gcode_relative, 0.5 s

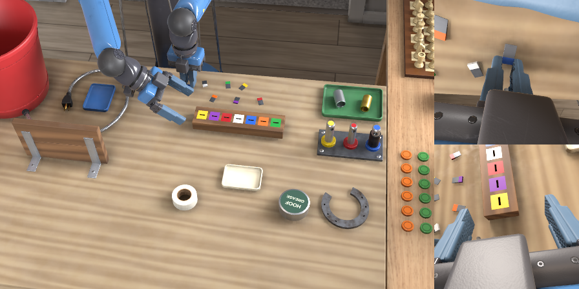R 523 97 81, 13 78 -62, 99 -16 0, 94. L 377 99 22, 0 0 -100, -27 -96 0, 13. Camera 1647 279 1338, -62 -6 -79, -2 100 -5

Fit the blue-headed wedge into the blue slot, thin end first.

T1 G91 G1 X-10.0 Y21.9 Z-23.9
T2 G91 G1 X16.7 Y33.4 Z12.0 A0.5 B1.0 C0.9 S10.8
